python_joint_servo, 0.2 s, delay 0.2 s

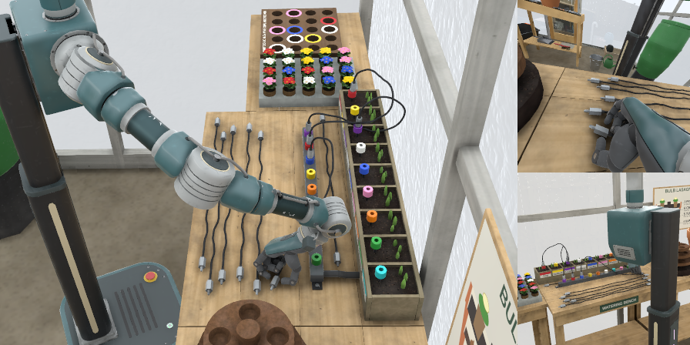R joints 52 61 -84 54 100 -98 -136, 337 -500 3, -27 -25 -93, -68 73 0, 14, tips 18 26 107, 17 68 108, 6 44 74, -10 40 66, -22 39 60. Torso joints 764. Base. Camera -40 -1353 1192, 28 69 -67, 92 -40 -3
arm.servo_j([0.914, 1.067, -1.474, 0.943, 1.747, -1.714, -2.374])
arm.gripper.move(0.014)
arm.move_thumb(0.018, 0.026, 0.107)
arm.move_index(0.017, 0.068, 0.108)
arm.move_middle(0.006, 0.044, 0.074)
arm.move_ring(-0.010, 0.040, 0.066)
arm.move_little(-0.022, 0.039, 0.060)
torso.move(0.764)
base.move(0.000, 0.000, 0.000)

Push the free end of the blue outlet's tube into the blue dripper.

arm.servo_j([0.898, 1.034, -1.473, 0.885, 1.742, -1.702, -2.403])
arm.move_thumb(0.017, 0.027, 0.107)
arm.move_index(0.017, 0.067, 0.108)
arm.move_middle(0.007, 0.044, 0.074)
arm.move_ring(-0.011, 0.040, 0.066)
arm.move_little(-0.021, 0.039, 0.060)
